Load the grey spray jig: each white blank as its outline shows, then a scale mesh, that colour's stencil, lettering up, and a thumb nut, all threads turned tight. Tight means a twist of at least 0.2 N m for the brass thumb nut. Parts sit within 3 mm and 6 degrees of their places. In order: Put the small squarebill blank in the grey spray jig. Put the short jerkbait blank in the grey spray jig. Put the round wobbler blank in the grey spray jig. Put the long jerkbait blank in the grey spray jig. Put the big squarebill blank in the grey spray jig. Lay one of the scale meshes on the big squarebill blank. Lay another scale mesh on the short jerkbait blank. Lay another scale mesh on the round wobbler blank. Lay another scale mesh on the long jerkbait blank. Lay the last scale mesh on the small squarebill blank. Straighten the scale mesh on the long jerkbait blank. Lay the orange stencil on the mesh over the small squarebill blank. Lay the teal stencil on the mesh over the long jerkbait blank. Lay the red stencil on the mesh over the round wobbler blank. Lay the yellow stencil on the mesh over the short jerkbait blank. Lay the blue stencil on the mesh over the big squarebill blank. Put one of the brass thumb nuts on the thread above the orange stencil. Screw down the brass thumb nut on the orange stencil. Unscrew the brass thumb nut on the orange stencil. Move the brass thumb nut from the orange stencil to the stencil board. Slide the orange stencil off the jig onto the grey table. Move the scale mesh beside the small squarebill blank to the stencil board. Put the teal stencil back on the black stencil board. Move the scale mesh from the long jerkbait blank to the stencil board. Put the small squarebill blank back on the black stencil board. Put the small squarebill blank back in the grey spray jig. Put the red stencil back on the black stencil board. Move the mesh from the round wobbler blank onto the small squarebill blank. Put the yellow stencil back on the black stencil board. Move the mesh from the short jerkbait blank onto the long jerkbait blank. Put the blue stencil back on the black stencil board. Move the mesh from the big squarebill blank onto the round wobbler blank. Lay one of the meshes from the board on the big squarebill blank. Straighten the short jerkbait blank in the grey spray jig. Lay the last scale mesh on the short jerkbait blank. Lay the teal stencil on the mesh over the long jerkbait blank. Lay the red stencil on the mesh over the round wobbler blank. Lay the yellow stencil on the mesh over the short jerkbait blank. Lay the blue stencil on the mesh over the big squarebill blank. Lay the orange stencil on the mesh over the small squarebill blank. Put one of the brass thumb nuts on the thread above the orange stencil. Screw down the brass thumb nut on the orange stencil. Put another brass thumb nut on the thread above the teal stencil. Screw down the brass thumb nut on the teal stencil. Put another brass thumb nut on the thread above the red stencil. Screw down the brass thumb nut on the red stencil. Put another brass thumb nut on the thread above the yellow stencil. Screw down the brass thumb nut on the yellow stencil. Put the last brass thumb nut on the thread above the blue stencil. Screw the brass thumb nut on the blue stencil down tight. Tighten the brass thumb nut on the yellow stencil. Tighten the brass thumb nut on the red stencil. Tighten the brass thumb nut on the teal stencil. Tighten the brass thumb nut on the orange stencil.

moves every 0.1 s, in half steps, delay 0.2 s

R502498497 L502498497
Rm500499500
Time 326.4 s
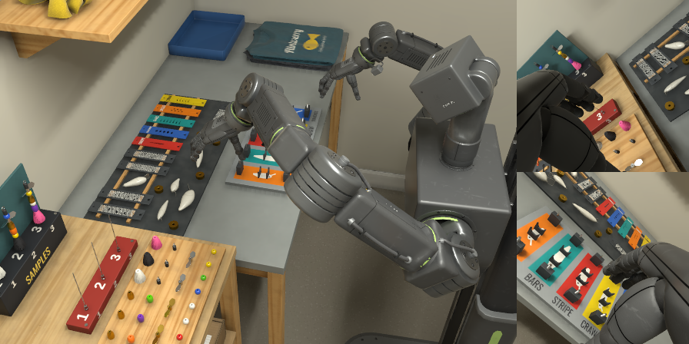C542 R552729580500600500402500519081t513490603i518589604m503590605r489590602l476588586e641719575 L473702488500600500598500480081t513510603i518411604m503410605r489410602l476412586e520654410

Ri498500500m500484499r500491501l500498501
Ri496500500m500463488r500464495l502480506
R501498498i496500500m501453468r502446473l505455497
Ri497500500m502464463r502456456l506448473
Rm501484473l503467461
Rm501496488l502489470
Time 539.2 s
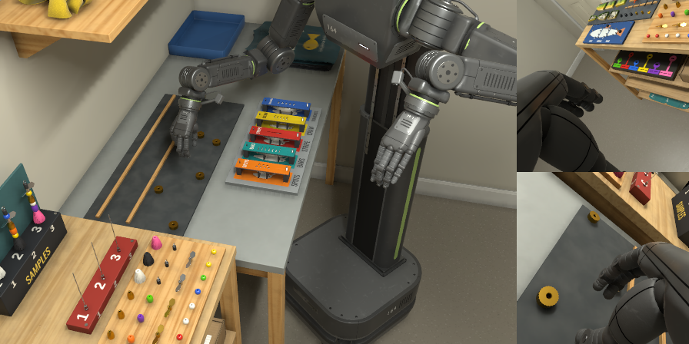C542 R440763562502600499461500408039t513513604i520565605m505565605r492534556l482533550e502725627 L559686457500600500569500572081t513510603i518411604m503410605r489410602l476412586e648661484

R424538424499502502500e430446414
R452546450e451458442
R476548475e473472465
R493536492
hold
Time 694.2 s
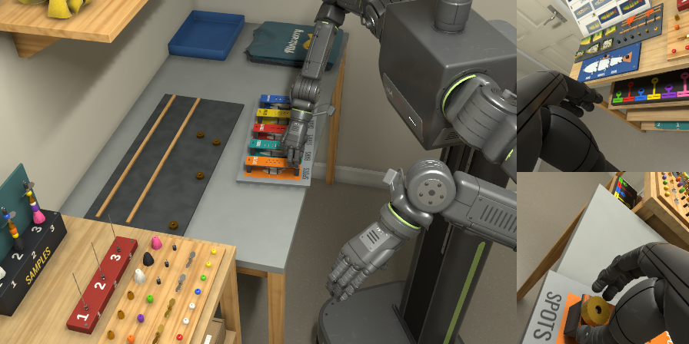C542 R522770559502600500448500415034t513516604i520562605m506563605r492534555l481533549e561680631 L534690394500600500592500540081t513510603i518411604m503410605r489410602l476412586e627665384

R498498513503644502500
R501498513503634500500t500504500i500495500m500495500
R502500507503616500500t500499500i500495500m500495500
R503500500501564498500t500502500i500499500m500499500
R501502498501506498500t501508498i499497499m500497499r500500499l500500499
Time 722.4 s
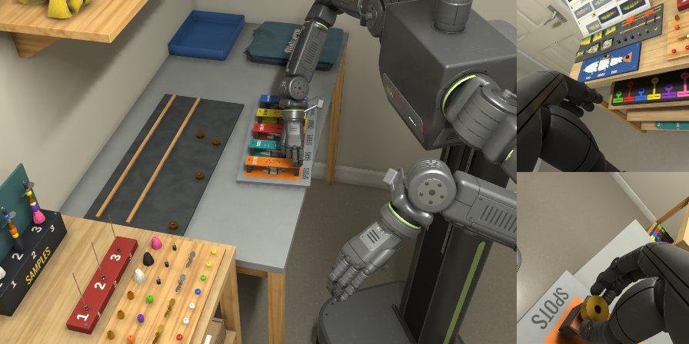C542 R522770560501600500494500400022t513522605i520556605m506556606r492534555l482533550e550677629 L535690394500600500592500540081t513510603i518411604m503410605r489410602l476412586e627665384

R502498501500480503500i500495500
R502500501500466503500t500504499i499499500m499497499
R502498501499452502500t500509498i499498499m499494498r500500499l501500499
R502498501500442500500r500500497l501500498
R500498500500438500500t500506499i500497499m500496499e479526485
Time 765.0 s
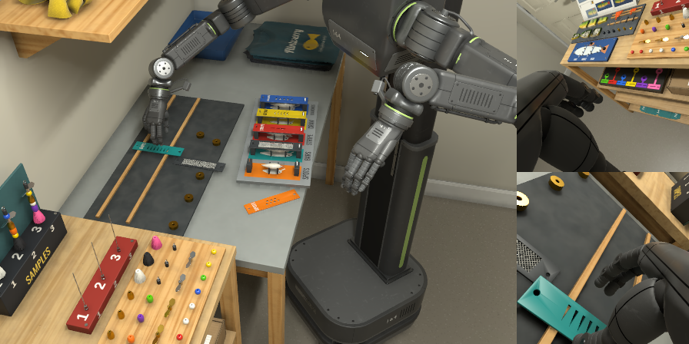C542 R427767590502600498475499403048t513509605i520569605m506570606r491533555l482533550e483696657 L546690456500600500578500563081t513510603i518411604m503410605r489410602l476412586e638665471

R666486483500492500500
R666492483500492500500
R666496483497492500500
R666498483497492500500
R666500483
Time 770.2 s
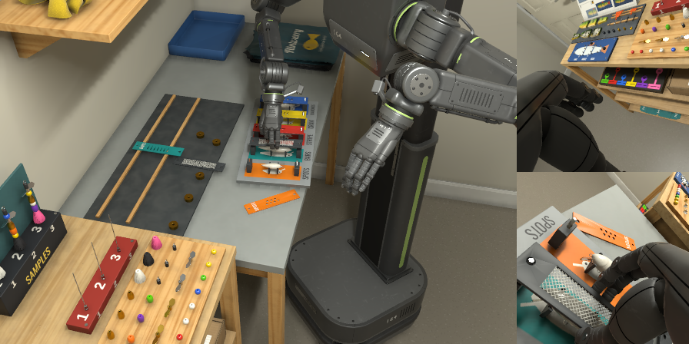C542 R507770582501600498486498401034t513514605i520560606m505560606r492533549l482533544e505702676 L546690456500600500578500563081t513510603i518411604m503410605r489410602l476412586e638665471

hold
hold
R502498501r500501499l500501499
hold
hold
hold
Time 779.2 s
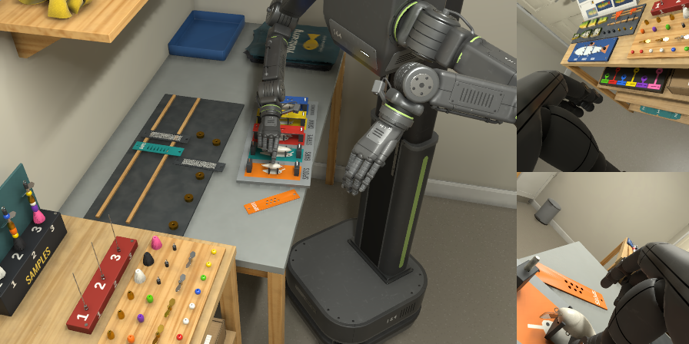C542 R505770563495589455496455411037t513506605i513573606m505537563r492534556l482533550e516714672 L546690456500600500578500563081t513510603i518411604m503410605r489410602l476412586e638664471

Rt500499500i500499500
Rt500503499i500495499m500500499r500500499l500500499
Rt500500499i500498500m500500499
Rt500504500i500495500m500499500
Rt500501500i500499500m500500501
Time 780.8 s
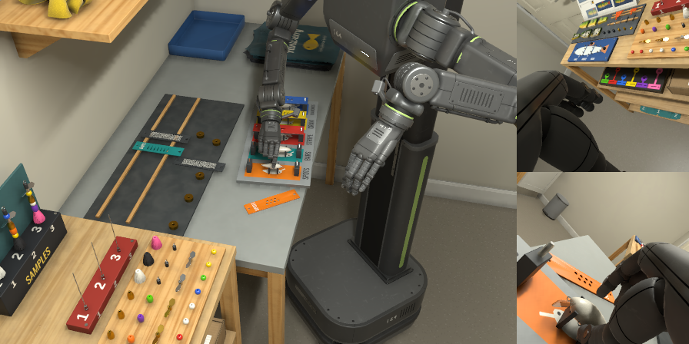C542 R505775563493591459500459409020t513517605i513561606m505537563r492534555l482533550e516716669 L546690456500600500578500563081t513510603i518411604m503410605r489410602l476412586e638664471

R502504501500500497500t500506500i500493500
Ri500493500
Rt500505500i500493500
R499498502t500505500i500493500
Rt500501500i500496499
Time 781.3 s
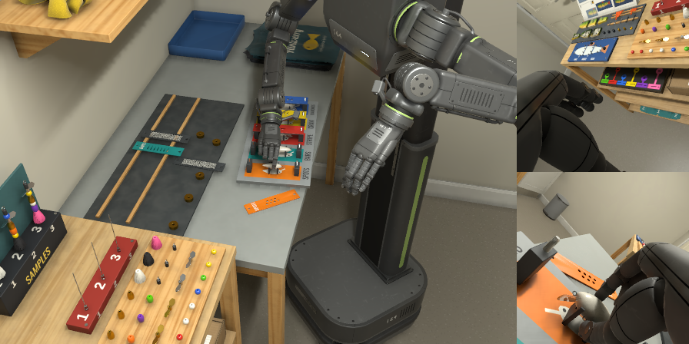C542 R505776562494591459499459409012t513522605i513555606m505537563r492534555l483533550e515716669 L546690456500600500578500563081t513510603i518411604m503410605r489410602l476412586e638664471

Rt500506498i501492497m500500499l500500499
Rt501510497i502488496m500500497r500500497l500500498
Rt501513496i502487496
Ri502488496m500500497l500500498
Rt501513496i502488496m500500497r500500498l501500498
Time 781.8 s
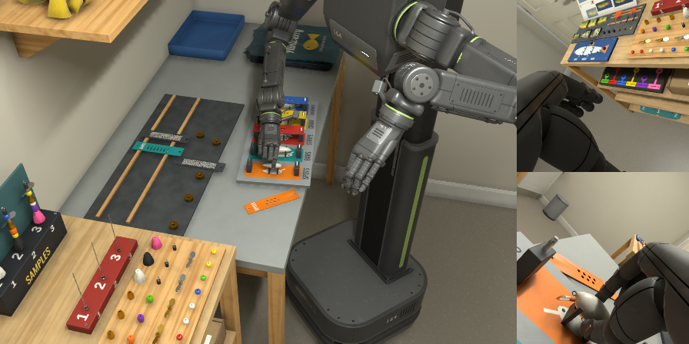C542 R505776562494591459499459409009t513523605i513551606m505537561r492534554l482533549e515716669 L546690456500600500578500563081t513510603i518411604m503410605r489410602l476412586e638664471

R502498501r500500498
R502496501m500500497r499500498l501500498
R502490501
R500486503t501512497m500500497r500500498l500500498
R500482503500498500500
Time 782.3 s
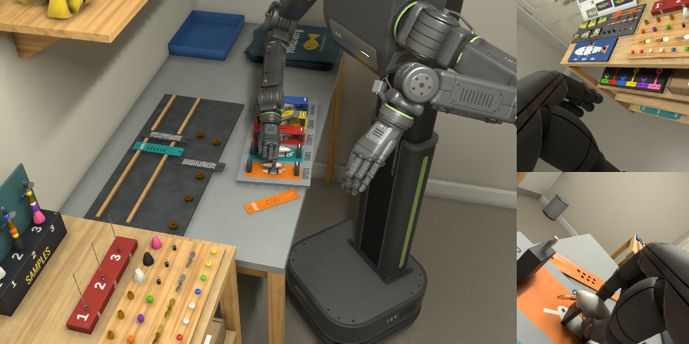C542 R505776562494591459499459409008t513523604i514551606m505537557r492534551l483533546e515716669 L546690456500600500578500563081t513510603i518411604m503410605r489410602l476412586e638664471

R500478503
R502474501t501513497m500501498r500501498l500501498
R502472501
R500478503
R502486501
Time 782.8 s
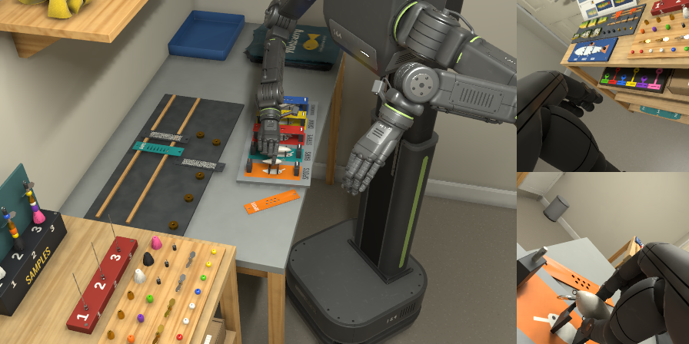C542 R505772562495591459500459409009t513523604i514551606m505538554r492534548l482534544e515714670 L546690456500600500578500563081t513510603i518411604m503410605r489410602l476412586e638664471

Rr499501499l500501499
hold
R500498503
hold
R500496503
R502486501
R499474502
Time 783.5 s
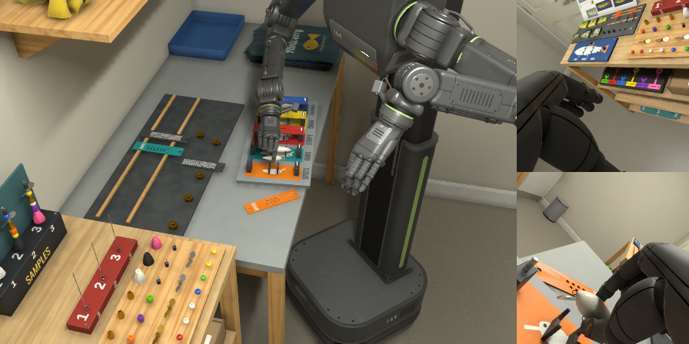C542 R505769562495591459500459409009t513523604i514551606m505538553r491535547l482535542e515714671 L546690456500600500578500563081t513510603i518411604m503410605r489410602l476412586e638664471

R488468509503500500500
R470468518506500499500
R439476532512498497500e442456515
R411486544521494495500e414436509
R388494554528492496500
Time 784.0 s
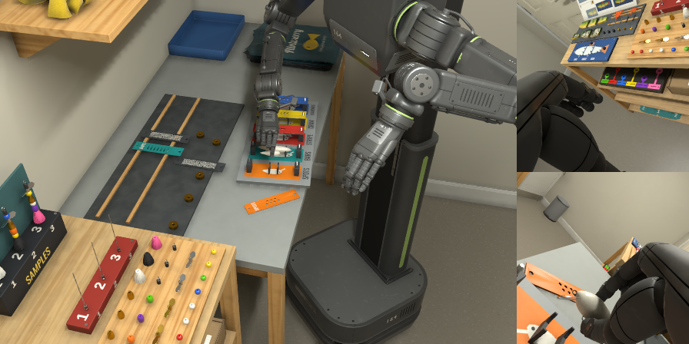C542 R502764564495592461500461408009t513523604i514551606m505538553r491535547l482535542e511710673 L547690456500600500578500563081t513510603i518411604m503410605r489410602l476412586e638664471

R379498560534492495500
R375500562536492494500
R376502560539492494500
R380510558538490496500
R387524556535492496500
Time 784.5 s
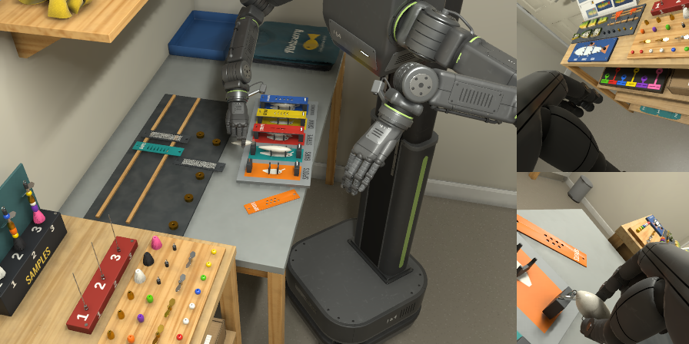C542 R477764576500598482504482402009t513523604i514551606m505538553r491535547l482535542e494696672 L546690456500600500578500563081t513510603i518411604m503410605r489410602l476412586e638665471

R406546547530492497500
R427564536524494498500
R457564521516496499500
R483554510
R498538503504500501500
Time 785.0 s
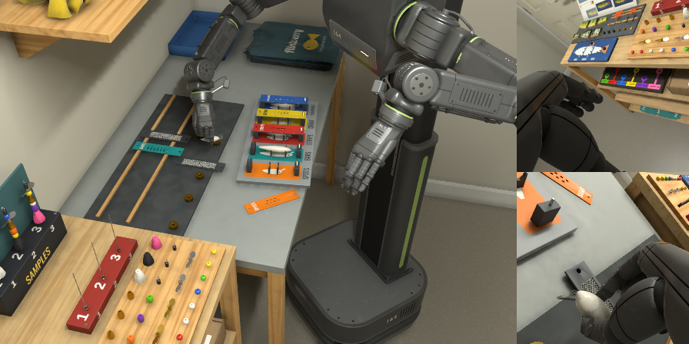C542 R456772587503600505510505401009t513523604i514551606m505538553r491535547l482535542e488699662 L546690456500600500578500563081t513510603i518411604m503410605r489410602l476412586e638665471

R503528502
R502520501
R502514501
R502508501
R502504501t502510497i501491497r500501500
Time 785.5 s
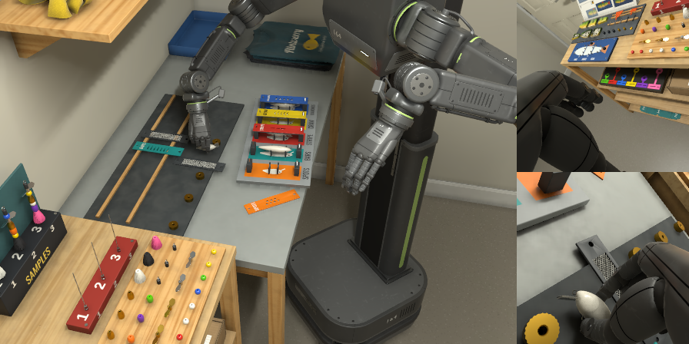C542 R455780587503600508510507401009t513523604i514551606m505538553r491535547l482535542e488702659 L546690456500600500578500563081t513510603i518411604m503410605r489410602l476412586e638665471

R502502501t500503499i500497499r500501500
R502500501500500497500t500499500i500501500r500499500
Rt500499500i500501500r500499500
Rt500498500i500501500
Rt500498500i500502500
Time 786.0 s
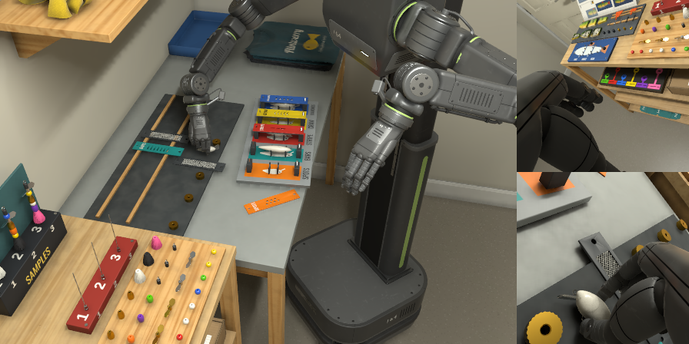C542 R455781587504600508510507401011t513522604i513553606m505538553r491535547l482535542e489703659 L546690456500600500578500563081t513510603i518411604m503410605r489410602l476412586e638665471

Rt500494500i500507500m500500501r500500501l500500501
R502496501500500503500t500494500i500508500m500501503r500499503l500499503
R502490501499502504500t500497500m500498506r500499506l500498505
R500484503494506505500m500498506l500499503
R500478503488510503500t500501500m500499506
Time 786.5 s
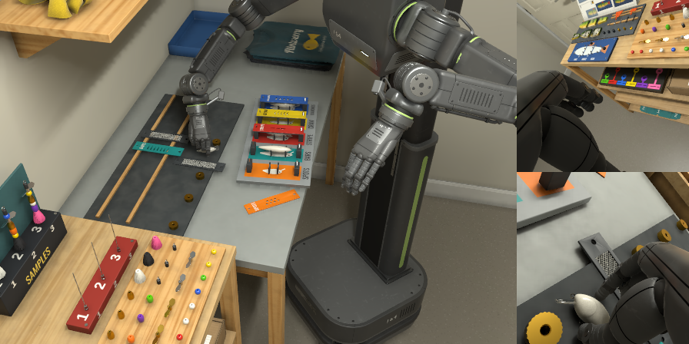C542 R455781587504600508510507401021t513516604i513560606m505538555r492534549l482534544e489702659 L546690456500600500578500563081t513510603i518411604m503410605r489410602l476412586e638665471

R502476504482512504500r500500502l501500501
R502476504482512504500r500500502
R502484504488510503500m500500501
Rr500500502l500500501
Rl500500501
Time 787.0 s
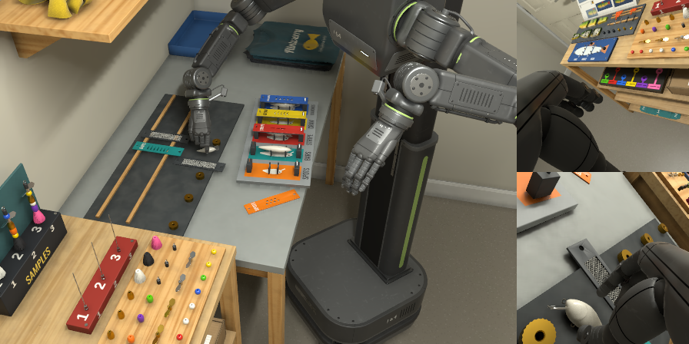C542 R455776587501600498503498400020t513517604i513562606m505537562r492534554l482533547e491700665 L546690456500600500578500563081t513510603i518411604m503410605r489410602l476412586e638665471

Rl500500501
R502498501l500500501
Rl500500501
R502496497
R501492488
R501494481
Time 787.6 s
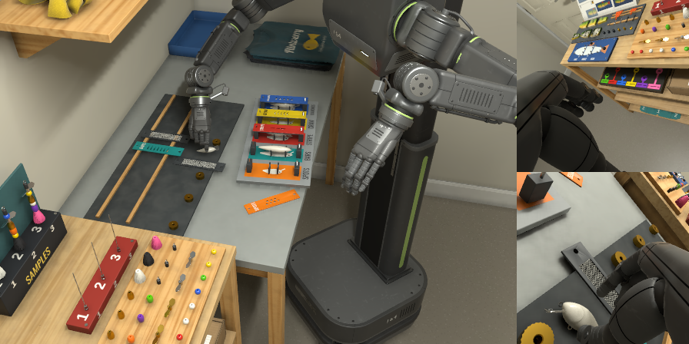C542 R455776587501600496501496400020t513517604i513562606m505537562r492534555l482533549e491700665 L546690456500600500578500563081t513510603i518411604m503410605r489410602l476412586e638665471

R503500480
R502508484
R502510491
R501510496
R500508500
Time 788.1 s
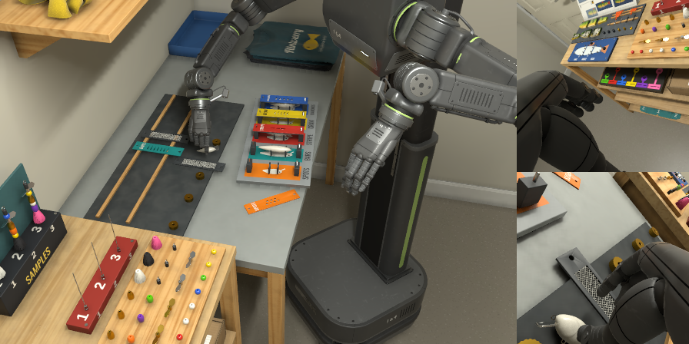C542 R455776583501600497501497400020t513517604i513562606m505537562r492534555l482533549e490702663 L546690456500600500578500563081t513510603i518411604m503410605r489410602l476412586e638665471

R500506503
hold
R502500501
hold
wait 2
R502500501
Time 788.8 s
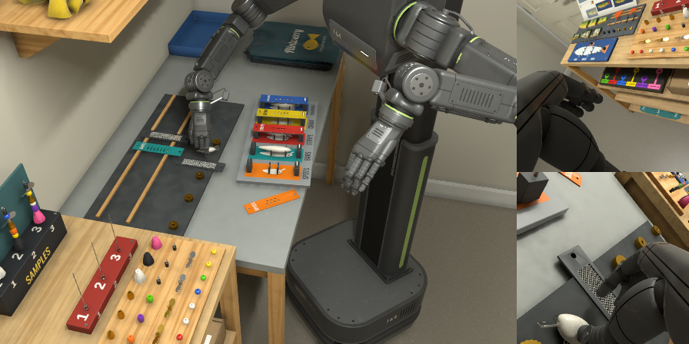C542 R455777583501600496501496400020t513517604i513562606m505537562r492534555l482533549e491702662 L546690456500600500578500563081t513510603i518411604m503410605r489410602l476412586e638665471

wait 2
R502500501
R501500498
R501500496
R500500493
R500500493
R500500493
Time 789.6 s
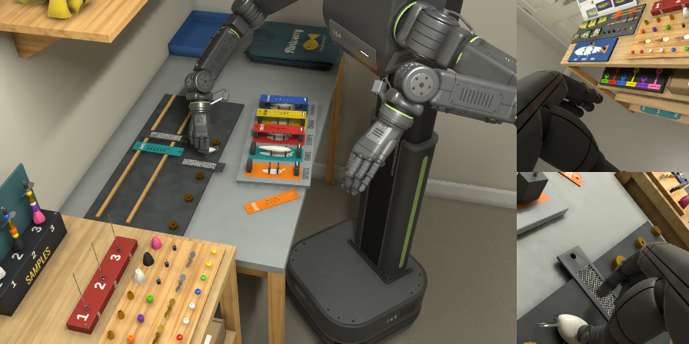C542 R455778583501600497501497400020t513517604i513562606m505537562r492534555l482533549e491703661 L546690456500600500578500563081t513510603i518411604m503410605r489410602l476412586e638665471

R500500493
R499500494
hold
R501502498t500502500
hold
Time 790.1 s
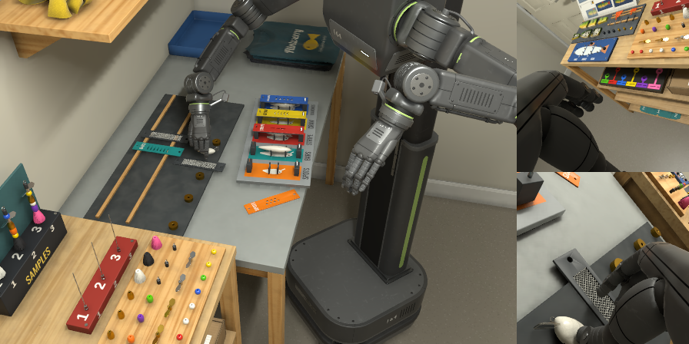C542 R455777581501600497501497400021t513515605i513562606m505537562r492534555l482533549e490703660 L546690456500600500578500563081t513510603i518411604m503410605r489410602l476412586e638665471

hold
Rt499503500
hold
Rt499504500
hold
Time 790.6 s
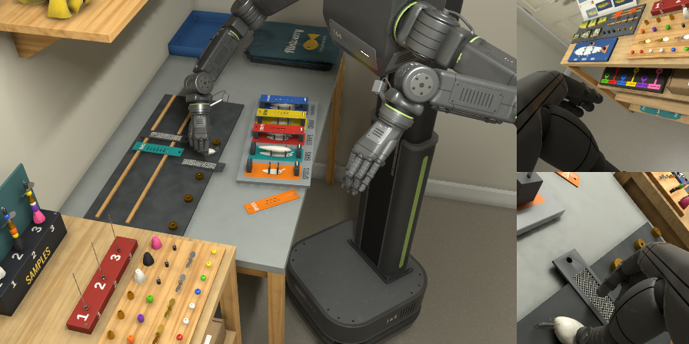C542 R455778581501600497501497400022t513515605i513562606m505537562r492534555l482533549e490703660 L546690456500600500578500563081t513510603i518411604m503410605r489410602l476412586e638665471

hold
R500500503t500504499
R501496506t500504499
R500494507
R501490508
R502490514499496502500t500498500
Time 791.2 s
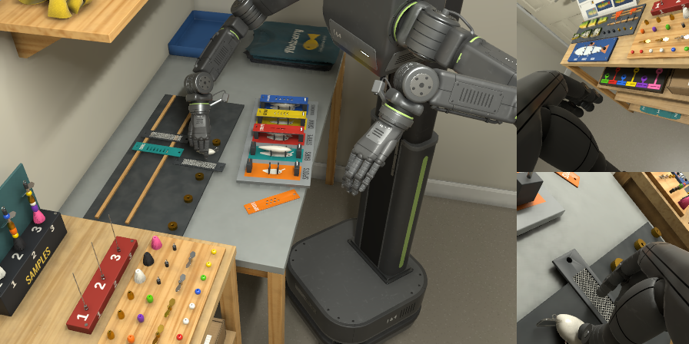C542 R455777581501600497501497400018t513519604i513562606m505537562r492534555l482533549e490703661 L546690456500600500578500563081t513510603i518411604m503410605r489410602l476412586e638665471

R503492520499494502500
R502494524499492502500
R501494526500492500500
R501496518500494500500
hold
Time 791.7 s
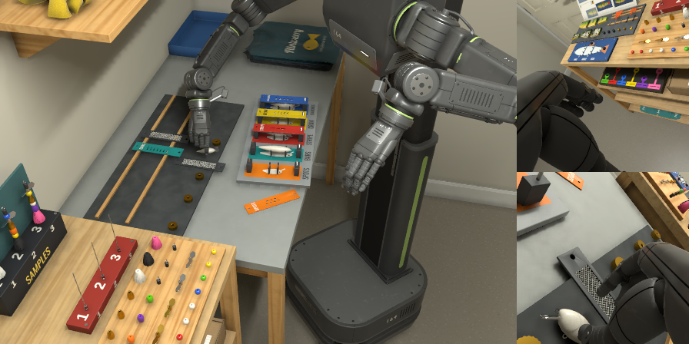C542 R455776585500600496505496400019t512518604i513562606m505537562r492534555l482533549e491701663 L546690456500600500578500563081t513510603i518411604m503410605r489410602l476412586e638665471

hold
hold
R502496491
R501496481
R502500477
R501506481
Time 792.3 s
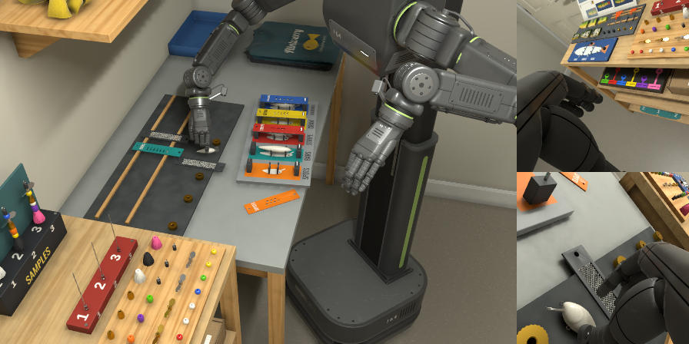C542 R455775585500600496507496400019t512517604i513562606m505537562r492534555l482533549e490701663 L546690456500600500578500563081t513510603i518411604m503410605r489410602l476412586e638665471

R503508490
R502508497
R503508500
hold
hold
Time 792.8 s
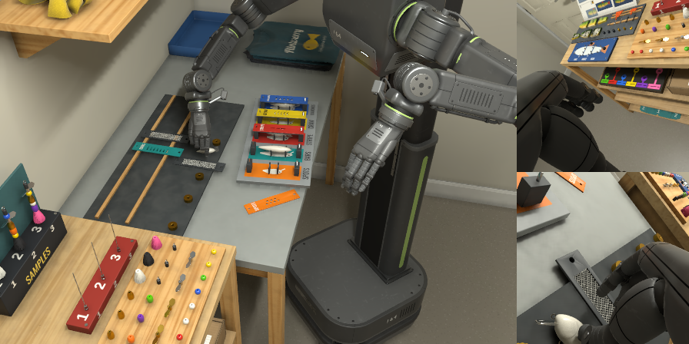C542 R455777582500600496507496400019t512517604i513562606m505537562r492534555l482533549e490703661 L546690456500600500578500563081t513510603i518411604m503410605r489410602l476412586e638665471

R501500498
R499500494
R500500493
R500500493
R500500493
